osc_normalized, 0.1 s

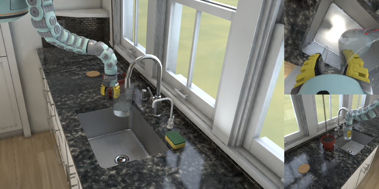R 492 164 363, -2 -4 -100, 100 -5 -2, 48. Camera 1072 -987 1074, -28 83 -48, 94 34 4

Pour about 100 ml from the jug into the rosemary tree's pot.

[-0.017, 0.006, 0.011, -0.034, 0.012, 0.106, 0.13]
